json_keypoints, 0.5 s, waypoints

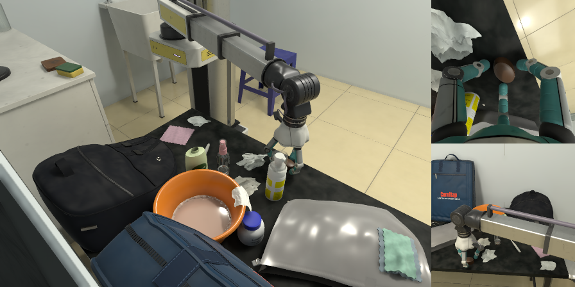R 354 831 769, 0 0 -100, -50 86 0, 54, tips 0 -35 147, 31 18 147, -30 18 147. Camera 920 1086 1343, -55 -53 -64, -67 74 -3
{"arm": {"points": [353.2, 830.5, 889.0, 372.2, 798.7, 769.0, 335.0, 862.8, 769.0], "thumb": [0.0, -35.3, 146.5], "index": [30.5, 17.5, 146.6], "middle": [-30.0, 17.5, 146.7]}}

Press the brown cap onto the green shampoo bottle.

{"arm": {"points": [353.1, 830.5, 887.6, 369.6, 803.1, 767.6, 337.5, 858.4, 767.6], "thumb": [0.0, -29.3, 146.5], "index": [25.5, 14.5, 146.6], "middle": [-24.0, 14.5, 146.7]}}
